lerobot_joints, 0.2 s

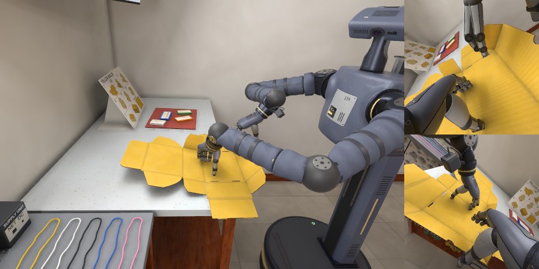R joints 72 27 -79 125 40 -100 85, 456 -33 887, 1 0 -100, 100 4 1, 93, tips 15 -7 125, 21 101 125, 4 101 125, -13 101 122, -28 101 104. L joints 67 24 -70 73 89 -63 -40, 597 30 816, 1 -1 -100, -19 98 -1, 82, tips 14 2 124, 21 -95 125, 4 -95 125, -13 -96 121, -27 -95 107. Torso joints 615. Base. Camera 685 814 1326, -5 -90 -43, -100 4 4
{"right_j1.pos": 72.1, "right_j2.pos": 27.0, "right_j3.pos": -79.2, "right_j4.pos": 124.6, "right_j5.pos": 40.2, "right_j6.pos": -100.4, "right_j7.pos": 85.4, "right_grip.pos": 97, "right_thumb_x.pos": 15.0, "right_thumb_y.pos": -7.1, "right_thumb_z.pos": 124.6, "right_index_x.pos": 20.7, "right_index_y.pos": 101.1, "right_index_z.pos": 125.2, "right_middle_x.pos": 4.1, "right_middle_y.pos": 101.1, "right_middle_z.pos": 124.8, "right_ring_x.pos": -12.6, "right_ring_y.pos": 101.3, "right_ring_z.pos": 121.7, "right_little_x.pos": -27.6, "right_little_y.pos": 101.0, "right_little_z.pos": 104.1, "left_j1.pos": 66.9, "left_j2.pos": 23.7, "left_j3.pos": -69.6, "left_j4.pos": 72.6, "left_j5.pos": 89.4, "left_j6.pos": -62.9, "left_j7.pos": -39.9, "left_grip.pos": 85, "left_thumb_x.pos": 14.4, "left_thumb_y.pos": 1.6, "left_thumb_z.pos": 124.2, "left_index_x.pos": 21.3, "left_index_y.pos": -95.2, "left_index_z.pos": 125.5, "left_middle_x.pos": 3.9, "left_middle_y.pos": -94.7, "left_middle_z.pos": 124.5, "left_ring_x.pos": -12.5, "left_ring_y.pos": -96.4, "left_ring_z.pos": 121.4, "left_little_x.pos": -27.3, "left_little_y.pos": -95.3, "left_little_z.pos": 106.9, "t1.pos": 614.5, "forward.pos": 0.0, "left.pos": 0.0, "turn_left.pos": 0.0}

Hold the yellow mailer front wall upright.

{"right_j1.pos": 69.4, "right_j2.pos": 27.5, "right_j3.pos": -82.4, "right_j4.pos": 121.2, "right_j5.pos": 35.9, "right_j6.pos": -95.4, "right_j7.pos": 84.7, "right_grip.pos": 97, "right_thumb_x.pos": 14.9, "right_thumb_y.pos": -7.1, "right_thumb_z.pos": 124.7, "right_index_x.pos": 20.7, "right_index_y.pos": 101.1, "right_index_z.pos": 125.2, "right_middle_x.pos": 4.1, "right_middle_y.pos": 101.3, "right_middle_z.pos": 124.8, "right_ring_x.pos": -12.6, "right_ring_y.pos": 101.5, "right_ring_z.pos": 121.7, "right_little_x.pos": -27.5, "right_little_y.pos": 101.2, "right_little_z.pos": 104.1, "left_j1.pos": 66.2, "left_j2.pos": 23.3, "left_j3.pos": -70.0, "left_j4.pos": 71.3, "left_j5.pos": 89.5, "left_j6.pos": -62.9, "left_j7.pos": -41.1, "left_grip.pos": 84, "left_thumb_x.pos": 14.6, "left_thumb_y.pos": 0.7, "left_thumb_z.pos": 124.4, "left_index_x.pos": 21.3, "left_index_y.pos": -94.5, "left_index_z.pos": 125.1, "left_middle_x.pos": 4.0, "left_middle_y.pos": -95.1, "left_middle_z.pos": 125.8, "left_ring_x.pos": -12.5, "left_ring_y.pos": -96.5, "left_ring_z.pos": 121.4, "left_little_x.pos": -27.5, "left_little_y.pos": -97.0, "left_little_z.pos": 106.7, "t1.pos": 613.5, "forward.pos": 0.0, "left.pos": 0.0, "turn_left.pos": 0.0}
